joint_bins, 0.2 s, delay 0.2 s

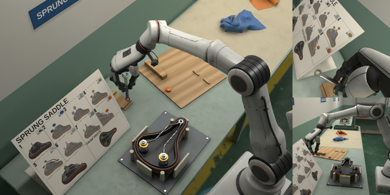R joints 4 23 83 18 66 -82, 704 84 128, -6 3 -100, 69 72 -2, 7, tips 21 50 177, 35 78 179, 8 80 178, -14 61 79, -31 60 72. Torso joints 371. Base. Camera -50 730 1256, 44 -45 -77, -72 -70 -1

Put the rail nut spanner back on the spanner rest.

127 147 102 120 155 99 0 128 128 128 128 128 128 128 128 128 128 128 128 128 128 128 128 128 128 128
